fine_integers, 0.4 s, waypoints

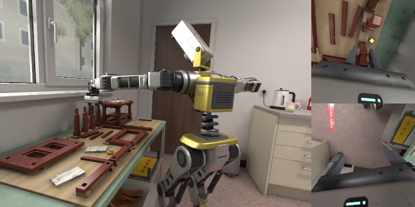R 300 -340 245, 0 0 -100, 20 98 0, 110. L 457 556 133, -14 10 -98, 61 79 0, 34. Base. Camera -620 567 357, 90 -41 -13, -40 -91 5
30006,-34032,24498,-3132,-31248,19,11000,45719,55564,13283,-9575,-28148,-811,3400,0,0,0

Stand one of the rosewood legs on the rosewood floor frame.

30002,-34038,24491,-3133,-31247,20,11000,45745,55562,13082,-9640,-28150,-822,3400,13,0,1
